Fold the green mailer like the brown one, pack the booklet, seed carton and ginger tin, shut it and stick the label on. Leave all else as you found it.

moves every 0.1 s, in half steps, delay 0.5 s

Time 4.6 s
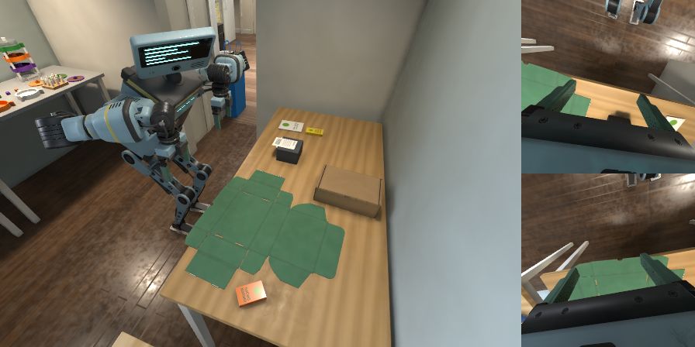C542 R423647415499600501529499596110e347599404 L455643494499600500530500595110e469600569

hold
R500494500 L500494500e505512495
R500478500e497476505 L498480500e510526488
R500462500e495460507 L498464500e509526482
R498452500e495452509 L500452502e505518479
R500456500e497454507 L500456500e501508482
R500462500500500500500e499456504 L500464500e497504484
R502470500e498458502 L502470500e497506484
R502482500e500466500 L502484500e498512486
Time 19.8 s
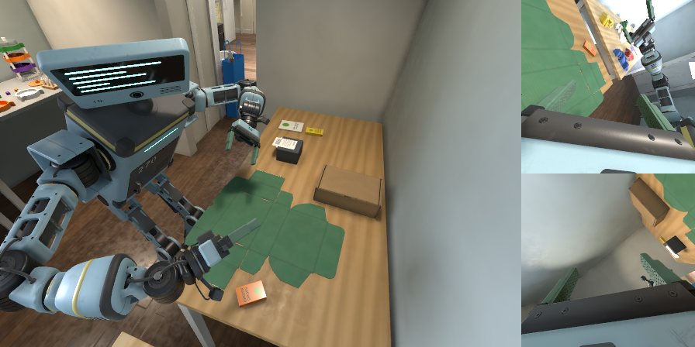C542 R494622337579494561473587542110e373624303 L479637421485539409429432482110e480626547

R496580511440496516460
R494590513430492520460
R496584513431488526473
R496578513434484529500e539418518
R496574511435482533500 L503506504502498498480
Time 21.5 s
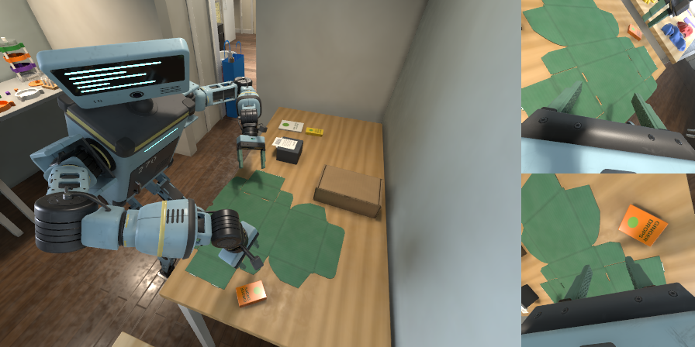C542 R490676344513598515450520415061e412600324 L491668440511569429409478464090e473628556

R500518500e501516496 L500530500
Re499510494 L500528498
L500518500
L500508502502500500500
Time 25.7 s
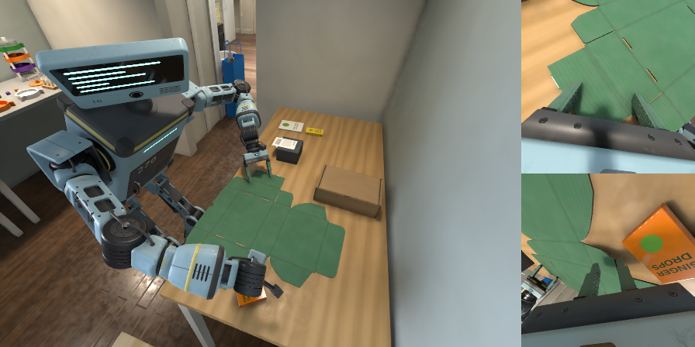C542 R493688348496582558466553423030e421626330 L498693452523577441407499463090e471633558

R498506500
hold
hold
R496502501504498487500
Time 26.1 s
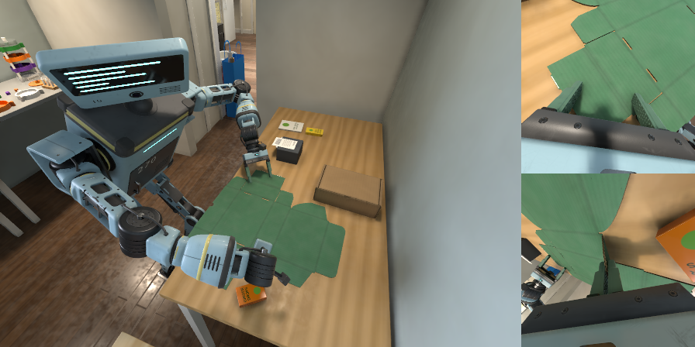C542 R495685354491578562467557425003e427627337 L498693452523577441407499463090e471633558

R492500499506498473500
R488496498505498467500
R488496498506496461500e430492433
R486496498506492450500e420500434
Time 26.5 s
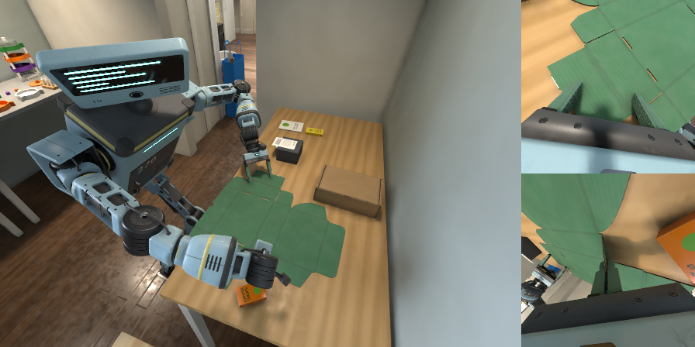C542 R495685354491577563467557425002e426628336 L498693452522577441407499463090e471633558

R484496499507490442500e413514439
R484496499506486438500
R484498499504482439500
R486502498502480441500
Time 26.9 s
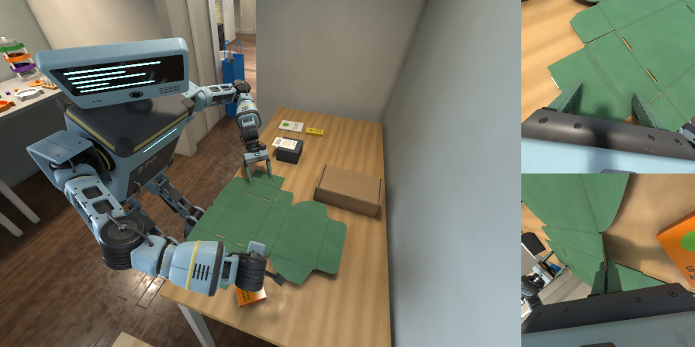C542 R493685354505575565480565427002e413626322 L498693451522577441407499464090e471633558

R486502498500478441500
R488504498498476441500
R488504500494472442500
R490504500493470442500
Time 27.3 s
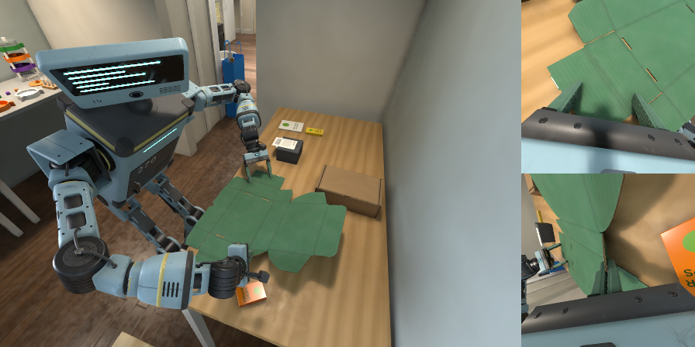C542 R488684354532562572520569431002e396631311 L498693451522577441407499464090e471633558

R490504500489470445500
R492506501487468445500
R492504501483466446500
R492504503479466449500e511512508
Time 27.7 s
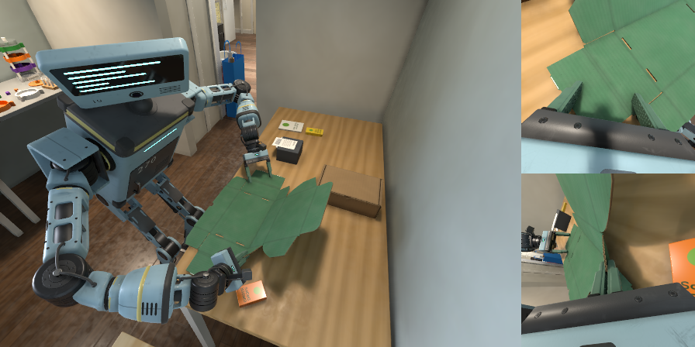C542 R486684354542547577554556437002e387641309 L498693451522577440406499465090e471633558

R494504503476466451500
R495504505474466452500
R495504505470468454500
R493504507466470455500
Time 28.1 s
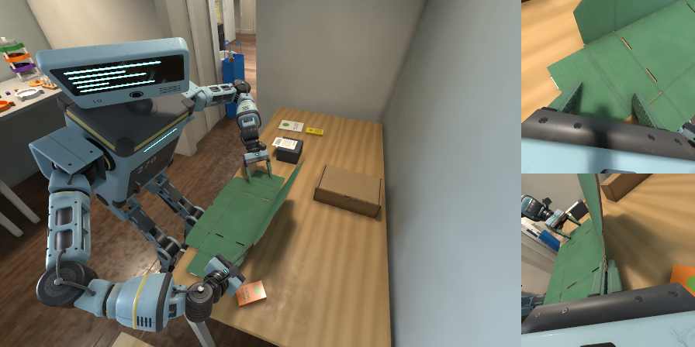C542 R484684354541534585586518452002e386649312 L498693451522577440406499465090e471633558

R491504508464474453500
R489504510462478454500
R489504510460480454500
R490504512458482454500e473484484
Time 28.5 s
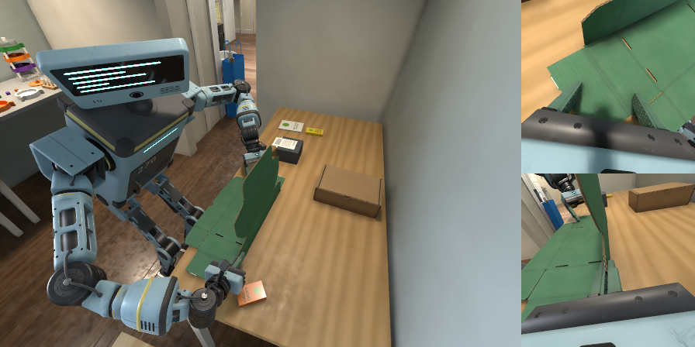C542 R482684354534533588594482470002e389651313 L498693451522577440406499465090e471633558

R492506511466486463500e475484486
R495504509481494481500
R503504504501504504500
R510502498523514527500
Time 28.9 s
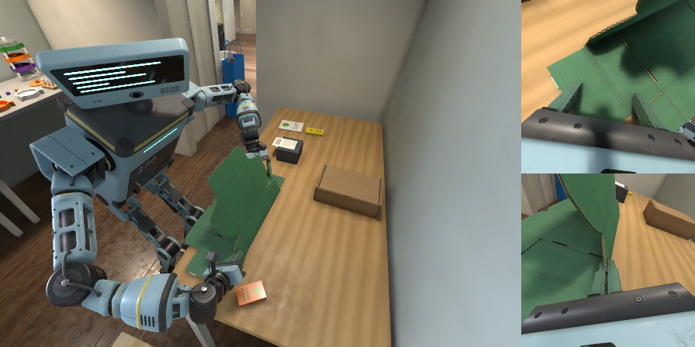C542 R480684355532542585584446495002e386650312 L497693451522577440406499465090e471633558

R513502496538522544500 L500510500
R515500495541526552500 L500490500
R514500498539530552500 L501474482508510501484
R510500496537538551500 L502464441516538497500
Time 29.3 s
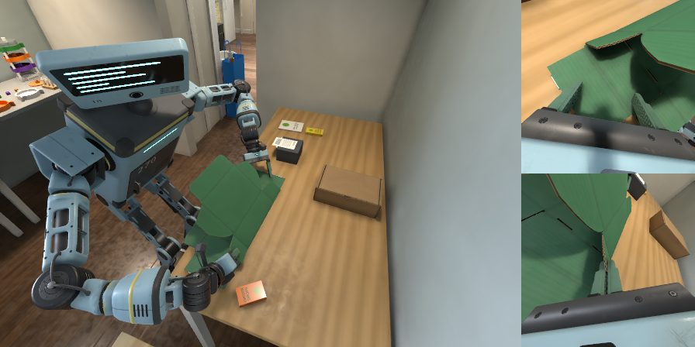C542 R478685356535549580572431511002e383648310 L497693451522577440406499465090e471633558

R505502493532542549500 L501474409522558498500
R503502493529542550500e471486485 L501484396520568499500e580496381
R506498497525542551500 L501496396516570501500
R506496499519544554500 L502508400512572502500
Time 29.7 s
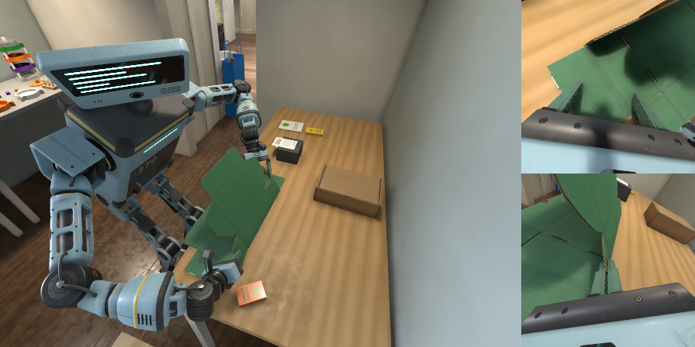C542 R481685355533539586589457485002e386651312 L497692451521579442406499465090e472633556

R506496501515542554500 L499518419508558501500
R507496503513540557500 L497522458502530500500
R507494503508532547500 L498524490
R504496501502518524500 L501526504
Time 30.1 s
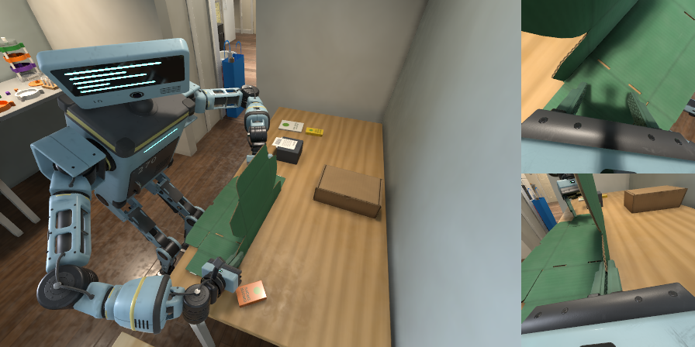C542 R482685354546533583588499452002e381649309 L498687432498586449400502508074e488633533

R502500500501506506500 L502522502
L502512500
R500500500
hold
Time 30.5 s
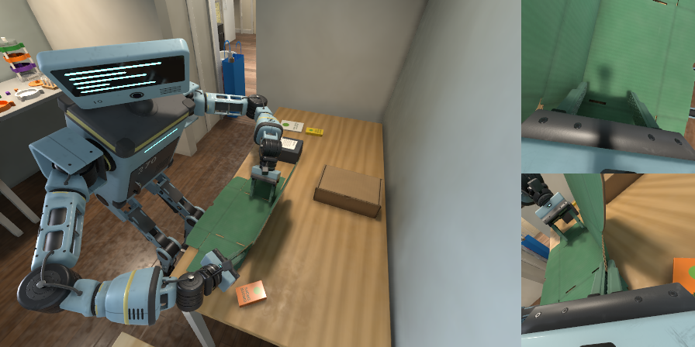C542 R483684355553546571562537430002e380639306 L497691418480588457409500541074e492636518

hold
R495496507500500500540 L500518500
R490492514500500500540 L500528500
R489490518500498500538 L500530500
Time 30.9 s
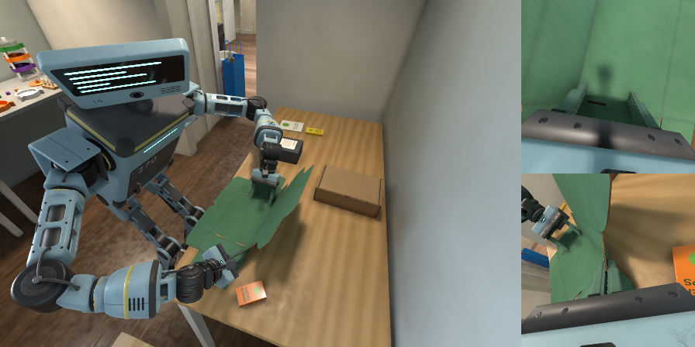C542 R483684355554549569556540428002e380639306 L497693419480588457409500541074e492637518

R488494516496498501533 L500530500502500498500
R485500519473494496500e497458492
R479506522448490492507
R481506521440488490500
R483510521442488491500
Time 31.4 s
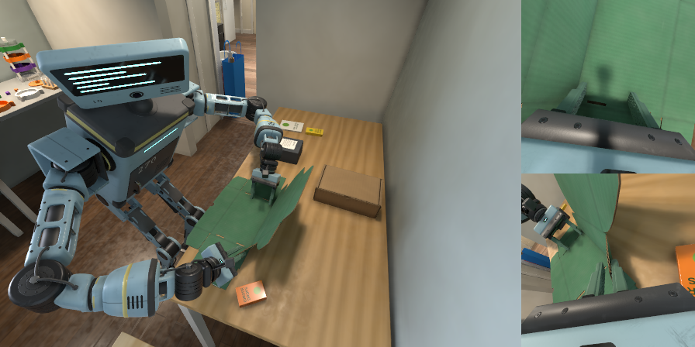C542 R482682357554549569556540427028e378637306 L497694419480588456409499541074e492637518

R485510519444488493500e534426509
R488510516444488493500e539442514
R492510515444488491500
R497514517440488490500
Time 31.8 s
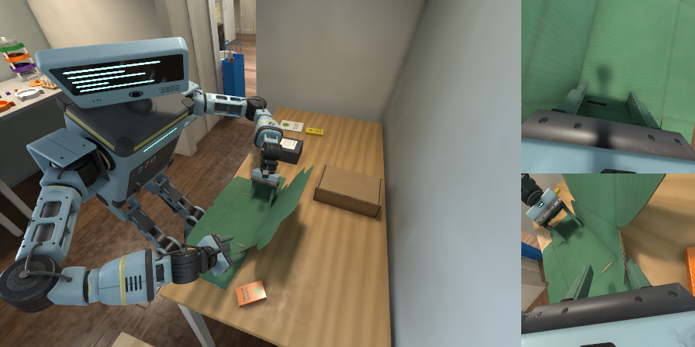C542 R478682361553563557561519423057e379626304 L497694419480588456409499541074e492637517

R500516522438488492500
R506514537450490502500
R514512548461492510479e596472555
R530506546468494515500e596470563
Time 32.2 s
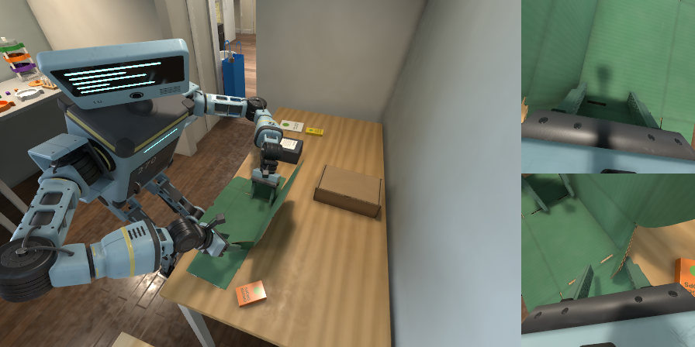C542 R474684365554579528568478431057e386614306 L497694419480588456409499541074e492637518

R544504533472494517463e584476567
R555504523474494514500e574480567
R559506515478496512478e563486565
R562512508e547502549
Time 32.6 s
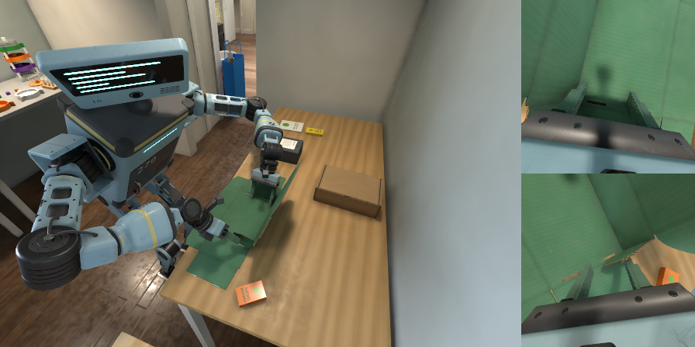C542 R474687373553585501573454450050e403611315 L497694419480588456409499541074e492637518

R560514504496498503500
R536512500
R506498497502500498500
R467474487509502494500
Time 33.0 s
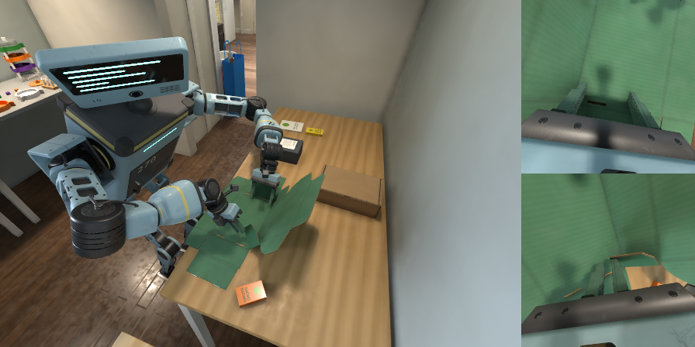C542 R485688378544588486580454462000e419606329 L497694419480588456409499541074e492637517

R441452473517504491500
R441440461524506488500
R448442466527504491500e407480430
R432450503517500507500e440466465
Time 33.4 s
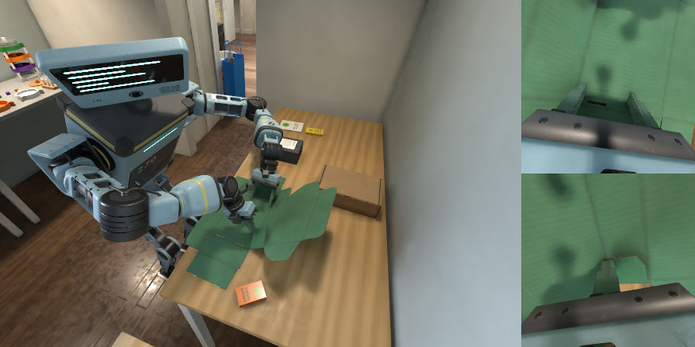C542 R492689379543589484581454463000e423608333 L497694419480588456409499541074e492637517

R413462549506496523500e484456503
R417488589501496532500
R433514608500496535500
R447528620500494535500
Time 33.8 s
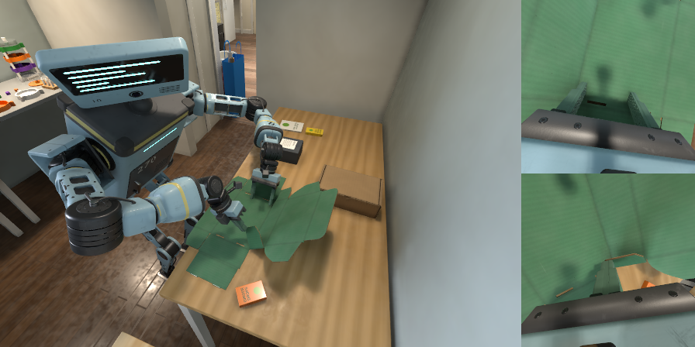C542 R479677372550587497576455453000e406603318 L497694419480588456409499541074e492637518

R453534623501494532500e587502587
R453542619501494530500
R447546610501494530500
R442560603501494532500
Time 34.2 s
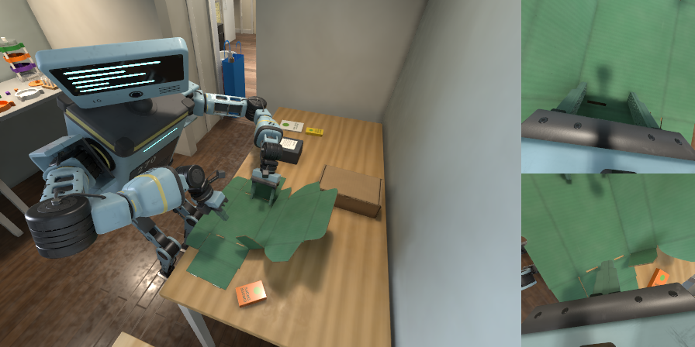C542 R462673388532595500584472454000e410597323 L497694419480588456409499541074e492637517

R447566586501494528500
R468554550501496516500
R490536516501500506500
R502528498e502508502
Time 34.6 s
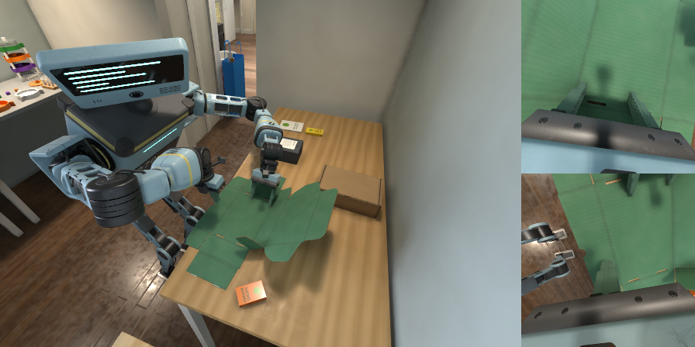C542 R453680411512599501590489457000e428600343 L497694419480588456409499541074e492637517

R504526497
R504516499
hold
R504500497
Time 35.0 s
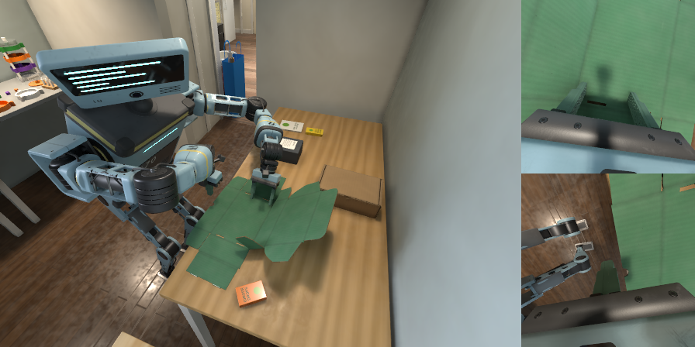C542 R443692426496600501592504460000e436610354 L497694419480588456409499541074e492637517

hold
hold
hold
hold
